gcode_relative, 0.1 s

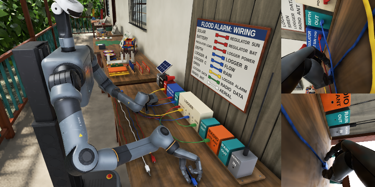R 564 -411 837, 6 -67 -74, 98 -11 18, 11, tips 14 27 123, 25 66 124, 6 43 75, -13 40 66. L 491 233 837, -9 67 -73, -92 -34 -19, 11, tips 14 -28 123, 25 -66 125, 6 -44 75, -13 -40 67. Base. Camera 289 -891 1499, 10 89 -45, 99 -12 -1

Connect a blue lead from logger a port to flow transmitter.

T1 G91 G1 X0.0 Y0.0 Z0.0 A0.0 B0.0 C0.0 S8.7
T1 M100 (thumb) 0.0 2.4 0.4
T1 M100 (index) 0.4 -2.0 0.6
T2 G91 G1 X0.0 Y0.0 Z0.0 A0.0 B0.0 C0.0 S8.7
T2 M100 (thumb) -0.5 -3.1 -0.3
T2 M100 (index) 0.1 1.9 0.0
